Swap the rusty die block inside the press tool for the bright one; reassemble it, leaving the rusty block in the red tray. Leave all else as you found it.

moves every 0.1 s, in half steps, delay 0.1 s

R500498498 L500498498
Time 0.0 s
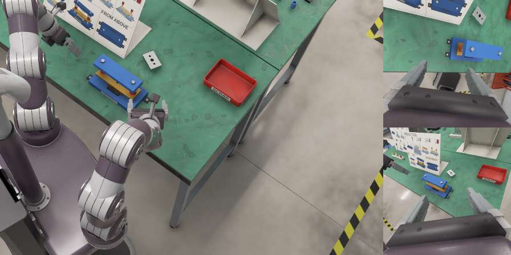C563 R504873452496559581600502504094e490778374 L432906522538592505574473439094e414794481

R502498498500502502500
R508500498500506504500
R518504498498516512500
R530506498498528520500
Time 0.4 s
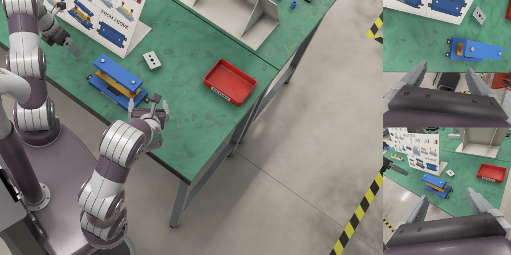C563 R505873452497559580600504500094e490778374 L432906522538592505574472439094e414794481

R544508498496540528500
R554512496496552536500
R564514492498564546500
R572518486500574554500
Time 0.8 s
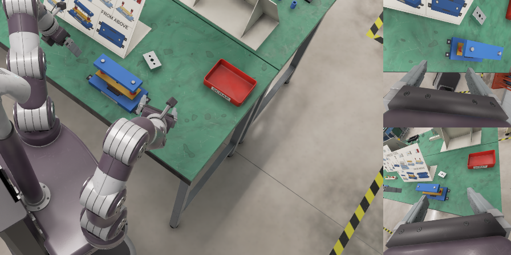C563 R517876452511563577588531463094e493779376 L432906522538592505574472439094e414794481

R578522482502584560500e512510510
R580526476506596564500e512514508 Le500502500
R578530468510604570500e514512512
R576532462516612574500e520512516
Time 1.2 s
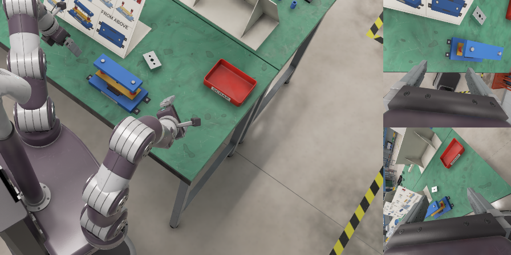C563 R533882448528570566523562425094e497782379 L432906522538592505574472439094e414794481

R572538458520620578500e522516514 Le500500502
R564540454524628580500e522516514
R554540452528634580500e524516514
R544544452532638580500e526520510 Le500502502
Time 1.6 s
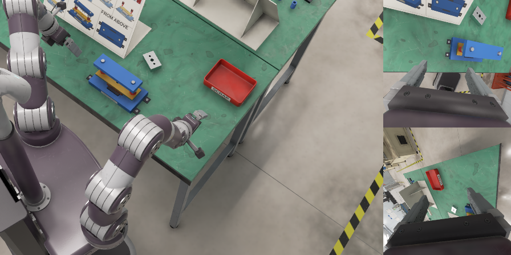C563 R547890439537580547427556462094e502785382 L432906522538592505574473439094e414794481

R534542456536640578500e528520510
R524540460536642576500
R514538468536642574500
R508536480538640572500
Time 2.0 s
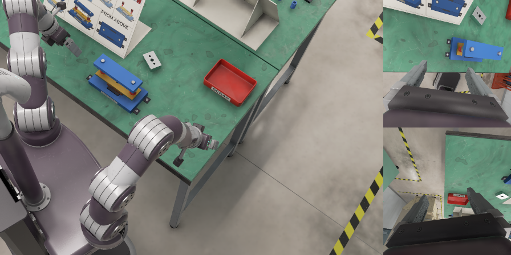C563 R552898432531589534415511551094e506788383 L432906522538592505574472439094e414794482

R504530490538634570500e526526500 Le500500502
R502522500536630568500e526524498
R500516508534626566500e526520500
R502510514532618564500e524520500 Le500502502
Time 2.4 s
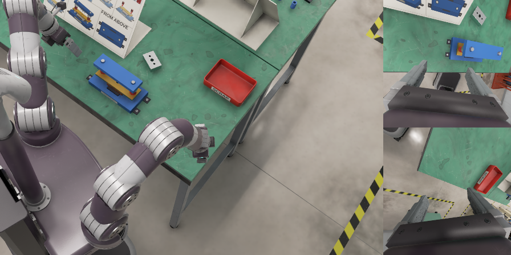C563 R553905432516593534517464592094e514794385 L432906522538592505574473439094e414794482

R504506518530608562500e524518498
R508500520528598556500e522518498
R510498522524586552500e518518498 Le500502500
R512494522522576546500e518514496
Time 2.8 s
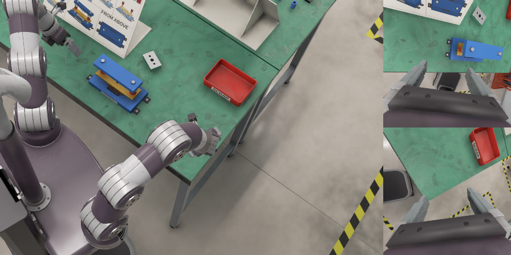C563 R554906437506589544586473544094e519798384 L432906522538592505574473439094e414794482

R512492518520564542500e516512498
R512492514518552534500e512512496 Le500502502
R510492512514540526500e510508496
R508494508510530520500e508504498
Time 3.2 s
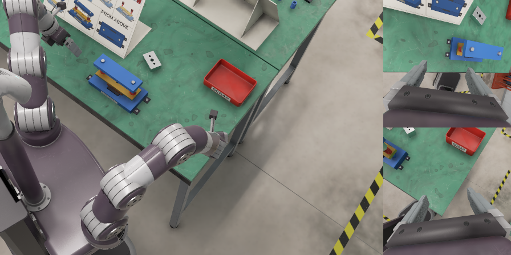C563 R557905440503585552600493506094e521800384 L432906522538592504574472439094e414794482

R504496504508518512500e506504498
R502498500
hold
hold
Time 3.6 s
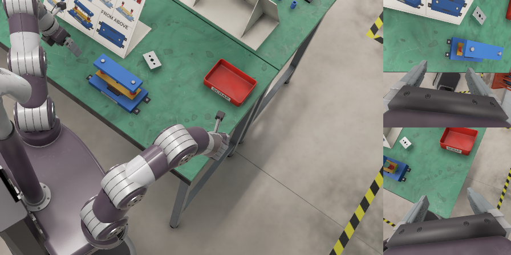C563 R558905441503583556600500494094e522800384 L432906522538592505574472439094e414793482

R498498496500500500500
hold
B500500501
B500499507
B501497516
B502495527
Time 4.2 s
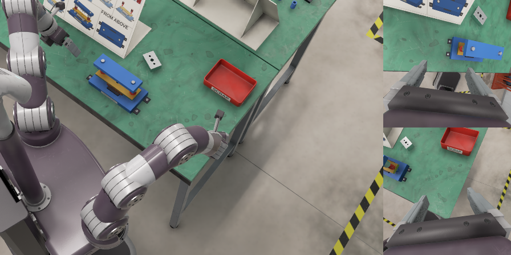C563 R556905444502583556600500497094e522800385 L429906521538592505576472441094e412793481

B503493536
B503491545
B504490553
B504489560
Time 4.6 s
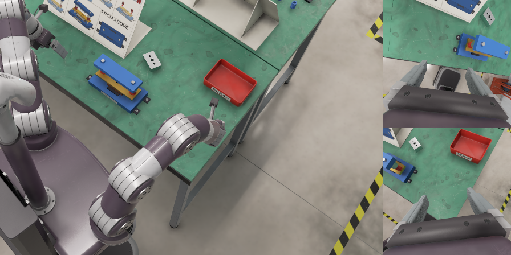C563 R551905456495583555600500509094e524800394 L414906517537592510583473451094e403793475

R500498498 B505488567
B505487573
B506486577
B506485579
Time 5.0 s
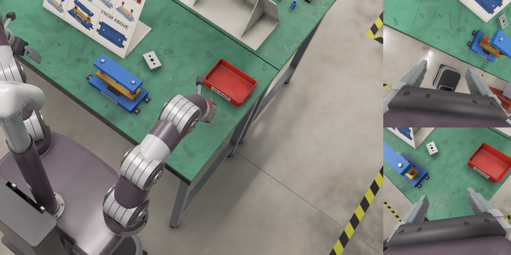C563 R537905475483583553595500530094e525800409 L391906506534592518591472469094e389793463

B506484583
B506484584
B507485583
B507486580
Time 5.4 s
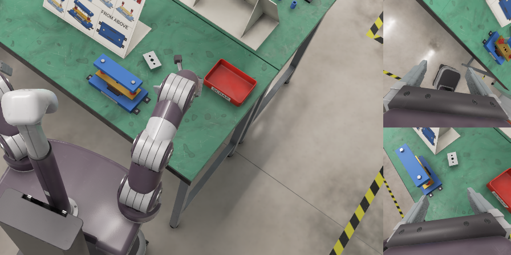C563 R518905493471583547585500552094e521800426 L368906487529592526596472492094e377793445

B506486577
B505486573
B505487567
B504489561
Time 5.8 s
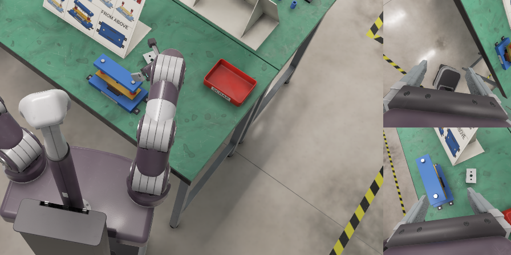C563 R497905505461583540572500570094e515800440 L352906467523592531595472513094e370793427

B504490554
B503491546
B503493537
B502495527
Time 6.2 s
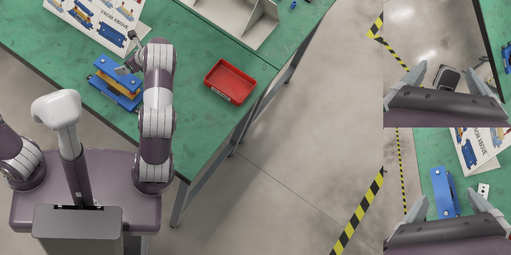C563 R483905509456583534562500578094e510800447 L345906453518592534593472525094e368793417

B501497518
hold
hold
hold
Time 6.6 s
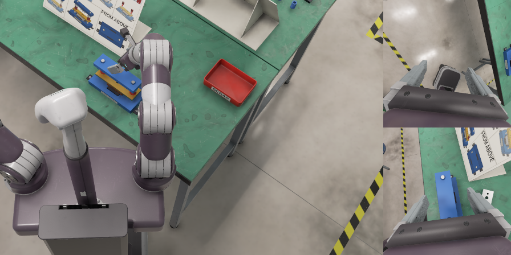C563 R478904510455583533559500581094e508800450 L343906448517592535592472529094e367793412

hold
L510498504502502500500
L522500512504506500500
R502500498 L538502526506514502500
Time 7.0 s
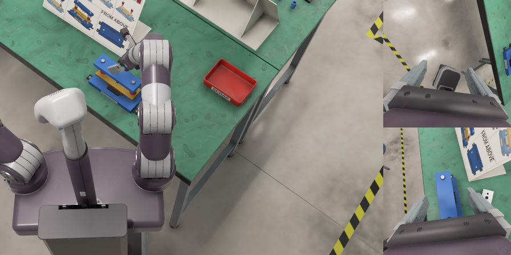C563 R478905510455583533559500581094e508800450 L344906449517592535592472528094e367793412

L554502540510520502496
R502502498 L572504554514526502500
L586506564516530502500
R504502498 L590506568518532502500
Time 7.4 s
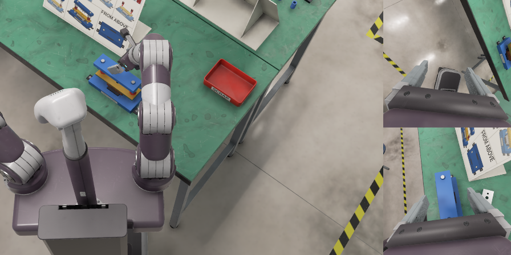C563 R478905510455583533559500581094e508801450 L359908461523589539596472508090e371794420

R504502498500500500497 L592506568518532502496
R502504498 L594506568518532502500
R502504498 L594504568520534502500
R502504498 L592504568520534500500
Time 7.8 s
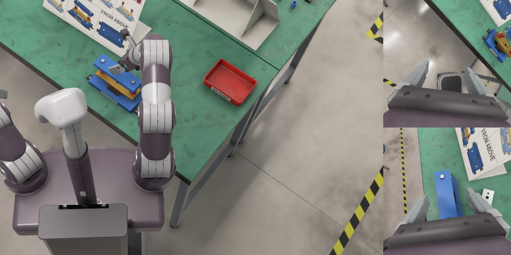C563 R479906510455583533559500581091e508801450 L375909474530585543595475485086e376796427

R502504498 L592504568520534500496
R502504498 L592506568518532502500
R502504498500500500497 L594506568518532502500
R502504498500500500507 L594504568520532502500
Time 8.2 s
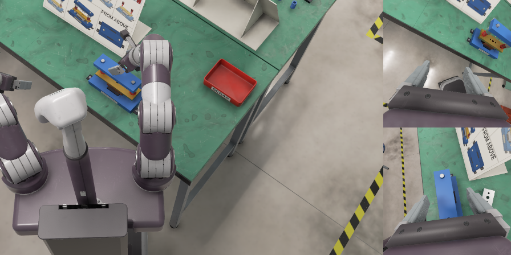C563 R479907510455583532559500581090e508802451 L397911491540580545588480456082e387801440

R502504496 L592504566520534502496
R502504496 L592504566520534500500
R502504498 L592504568518532500500
L590504568518532502500
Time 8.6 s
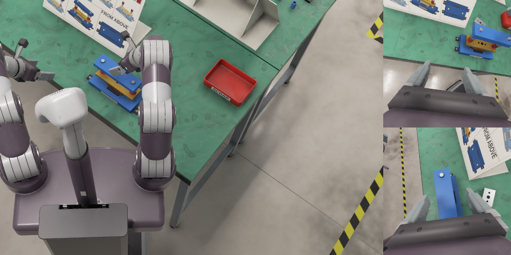C563 R479909510455583533559500581088e508803451 L416913505550575544574488434078e396808450

R500502498 L588504564518532502496
R500500496500500500503 L578504556518528500500
R500500496 L564504546514522500500
R500500498500502502495 L544500532510516500500
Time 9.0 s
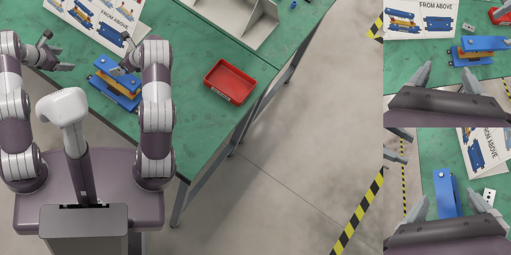C563 R479909510455583532559500581091e507803451 L433915517558571540559497419074e405815457

L528498518508510500500
R500498496500500500500
R500498496 L504498500
L500498498
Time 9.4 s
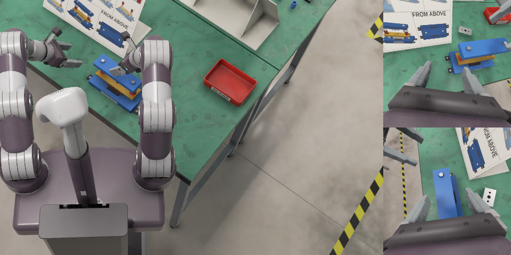C563 R479909510455583533559500581086e508804451 L436915520560570540555500417074e407816458

hold
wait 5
R500496496 L500496496
hold
R500498496
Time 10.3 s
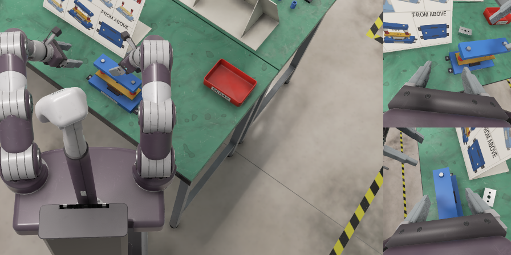C563 R479909510455583533559500581086e508803451 L436915520560569540556500417074e407816458

hold
L500498498
hold
R496506498
R490514500
R482530502
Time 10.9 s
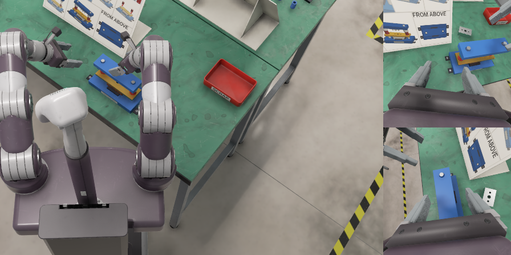C563 R479910510455583533559500581086e507804451 L436915520560569540556500417074e406816458

R474544504
R476548502
R484546500502498500500
R490542498
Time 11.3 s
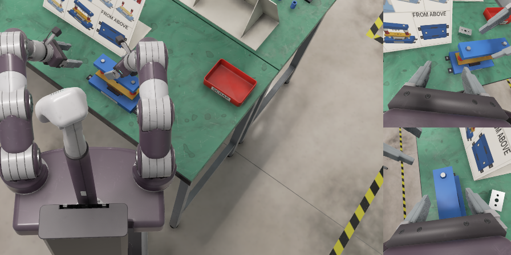C563 R474920511455583532559501581086e504813455 L436915520560569540556500417074e407816458

R494538498
R498532498
R500522498
R502512498
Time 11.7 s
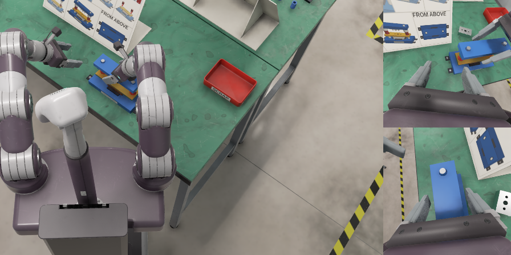C563 R472928511455583532558500581086e503819457 L436915520560569540556500417074e406816458

hold
hold
R500496498500500500460
R500498498500500500460
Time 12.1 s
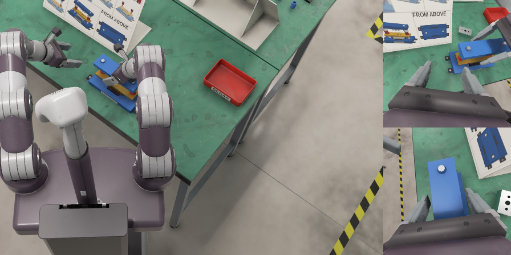C563 R473929511455583532558500581086e503820457 L436915520560569540556500417074e406816458

R500498498500500500460
R500498498500500500460
R500498498500500500490
R500498498500500500490
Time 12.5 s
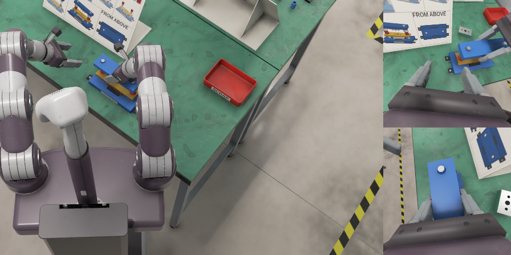C563 R473929511455583532558501581060e503820458 L436915520560569540556500417074e406816458

R500498498500500500490
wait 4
R500494498
R500488498
R500482498
R500474496
R500460496
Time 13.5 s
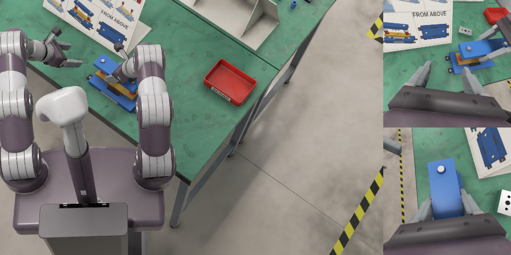C563 R473928511455583532559501581060e503819457 L436915520560569540556500417074e406816458

R500450496
R502430496
R502422496
R504428494
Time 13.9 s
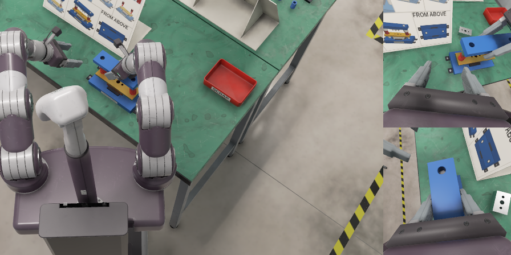C563 R473921511455583532559501581060e503812455 L436915520560569540556500417074e406816458

R506442494
R514456496
R524470498
R538488494
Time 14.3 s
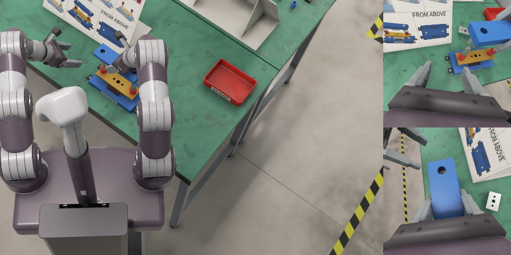C563 R474910511455583532559501581060e505804451 L436915520560569540556500417074e406816458

R548500494
R558512490
R566518488
R576524486
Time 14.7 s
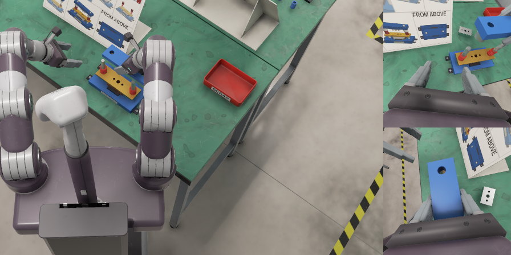C563 R485913510454583532558501581060e512806452 L436915520560569540556500417074e406816458

R582526486
R584526486
R584526486
R584528486
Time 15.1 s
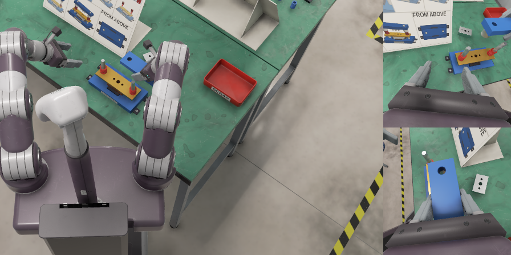C563 R502920508454583532558501581060e524812455 L436915520560569540556500417074e406816458

R584526488
R582526486
R578524486
R572522486
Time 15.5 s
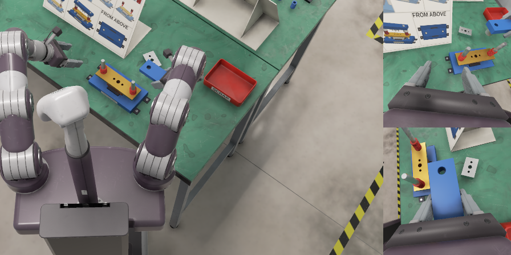C563 R517927506453583532558501582060e533817455 L436915520560569540556500417074e406816458

R562520488
R548524492
R532532492
R516538494500500498500
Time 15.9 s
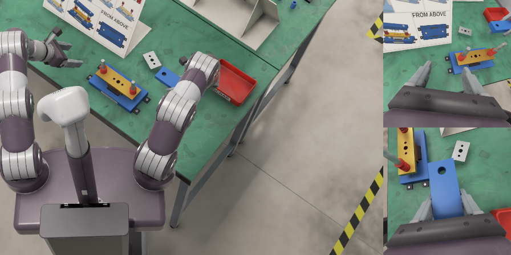C563 R531936505454583532558501581060e543827456 L437915520560569540556500417074e406816458

R504536494
R500530494
R498520494
R500514496
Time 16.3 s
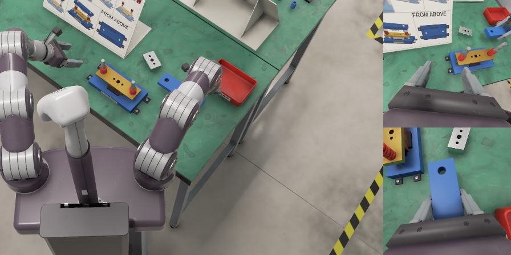C563 R533946504454583532558501582060e545835458 L436915520560569540556500417074e406816458

R500510496
R500506494
R498508496500500498526
R498504496
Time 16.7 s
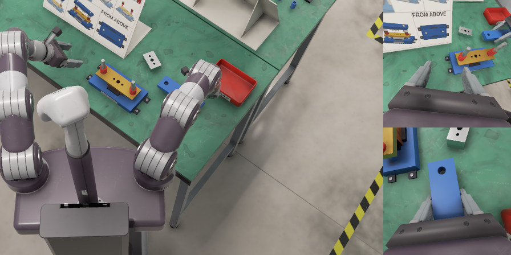C563 R533950504454583532558501581060e545838458 L436915520560569540556500417074e406816458

hold
hold
hold
hold
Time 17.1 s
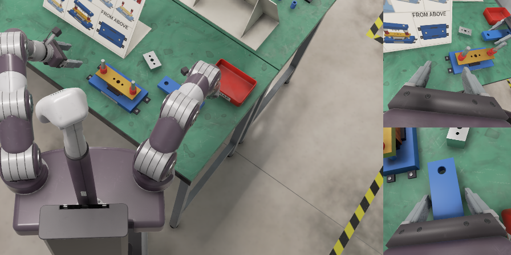C563 R533950504454583532558501582086e545839459 L436915520560569540556500417074e406816458

hold
hold
hold
R496490496 L502498498
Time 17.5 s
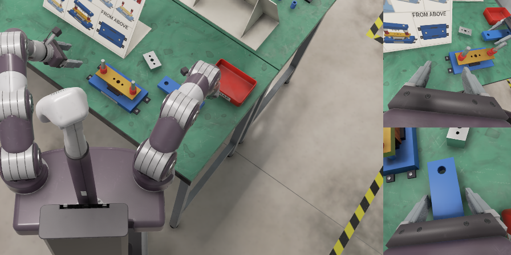C563 R533950504454583532558501582086e545839459 L436915520560569540556500417074e406816458

R496480496 L506498496500500500503
R498460498 L510496494
R496444498500500500496 L516496494500498500491
R482440494502500502500 L524496494
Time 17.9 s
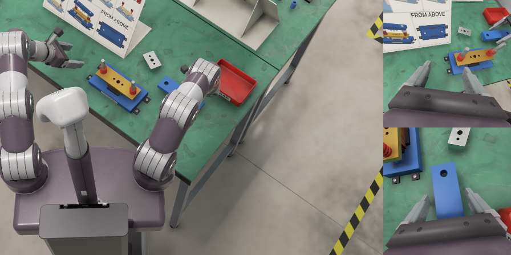C563 R532945504455583532558501581086e544835458 L438915519560570540556500417077e407816458

R464444490502500504493 L532496494500500500489
R442446486504500506500 L538496492500498500500
R424446482506500508492 L544496490500498500495
R414444478506500510500 L546496490500498500500
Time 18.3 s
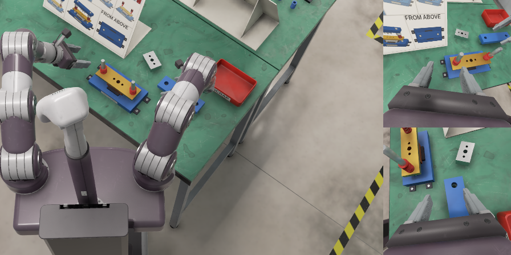C563 R521932502452581535559500581067e537822454 L447914518559570541557500418059e414815458

R412442478506498510493 L544496492500498500497
R414444478506498510500 L538496492
R416446480506500510495 L534496492500498498500
R426454482506500508500 L528496492
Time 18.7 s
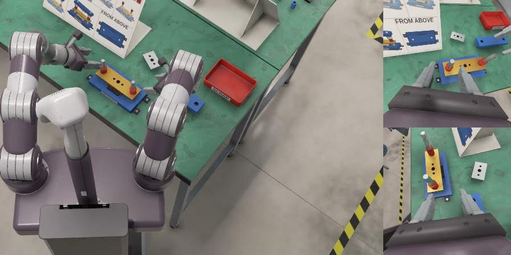C563 R504920497447576538559500581055e527812449 L455914517558570541558500419056e419814457

R440462484506498508500 L522496494502498500500
R460474488 L514496496
R476484492 L508498496500500500503
R488492496500500502500
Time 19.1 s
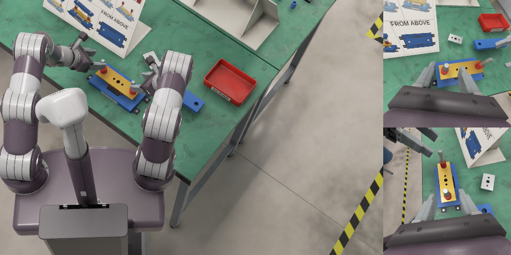C563 R495915495445573540559500581055e521808445 L459914516558570542559500419059e422813456

R496494498500500502503 L500498498500500500495
L500498498
R500498498500500500496 L500498498
hold
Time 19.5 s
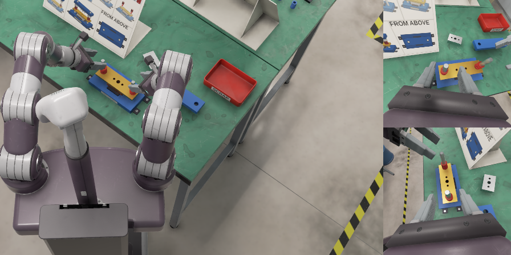C563 R494914495444573540559500581058e521808445 L459914516558570542559500419054e422813456

hold
R498498498502500500506
hold
hold
hold
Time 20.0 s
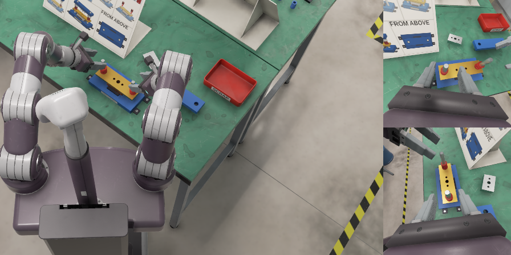C563 R494914495444573540559500581054e521808445 L459914516558570542559500419054e422813456

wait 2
R496506500 L502506500
R492516504 L506516504
R484532510 L514532508
R480544512 L518542514
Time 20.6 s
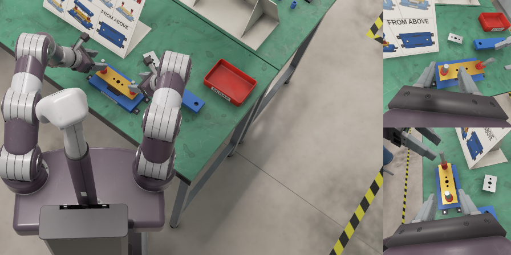C563 R492918497444573540558500581054e520811448 L461918518558570542559500419054e423817458

R482548510 L516546510
R488546506500500500500 L510544506
R492544502 L506542502
R494540500 L502538500
